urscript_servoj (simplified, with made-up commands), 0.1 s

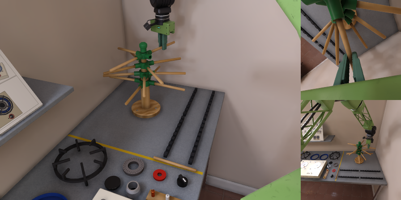R joints 2 49 88 -2 42 -110, 962 -38 288, 1 -2 -100, 95 33 0, 10. Torso joints 871. Base. Camera 24 465 688, 76 -35 -54, -43 -90 -3
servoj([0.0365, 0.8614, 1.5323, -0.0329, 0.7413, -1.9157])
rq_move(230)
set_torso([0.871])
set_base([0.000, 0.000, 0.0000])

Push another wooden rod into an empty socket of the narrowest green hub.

servoj([0.0304, 0.8605, 1.5366, -0.0320, 0.7383, -1.9099])
rq_move(255)
set_base([0.000, 0.000, 0.0001])
